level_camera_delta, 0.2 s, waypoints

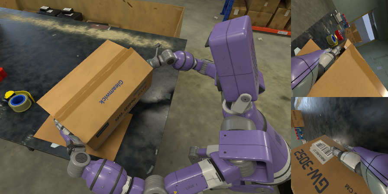R -69 655 761, -79 -23 -56, -48 81 34, 48, tips 69 87 87, 35 145 95, 6 157 98, -23 147 95. L -285 661 443, 20 -1 98, 93 -32 -19, 30, tips 57 -104 74, 26 -144 96, 5 -153 102, -17 -144 98. Camera 1703, 2 76 65, 100 -2 0

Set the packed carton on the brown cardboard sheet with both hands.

R461483464495486506485t500500500i495488513m499500500r501494507 L503487483503498504485t496499501i506510510m507517515r502512511
